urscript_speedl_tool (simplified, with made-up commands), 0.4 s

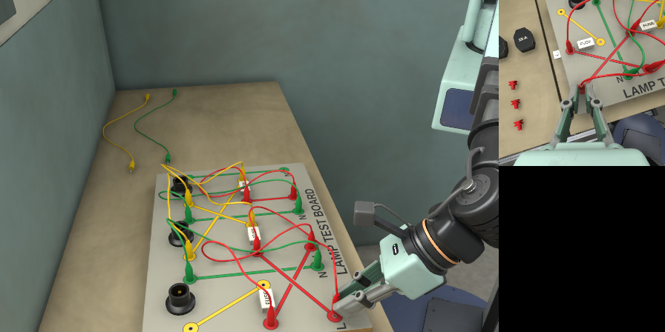R 125 494 430, -64 77 9, 14 0 99, 10. Base. Camera 528, -1 53 85, 100 2 0

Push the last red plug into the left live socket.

speedl(in_tool([-0.006, -0.001, 0.008, 0.00, 0.00, 0.00]), a=5)
rq_move(255)
set_base([0.000, 0.000, 0.000])
